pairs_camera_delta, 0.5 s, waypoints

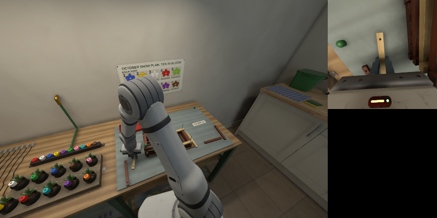R -196 319 727, 0 79 62, 100 -4 6, 15. Camera 726, 0 -79 -62

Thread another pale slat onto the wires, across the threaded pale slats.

position x=+2 y=-62 z=-47 rotation rx=+0.0 ry=+0.0 rz=+0.0 grip=-14
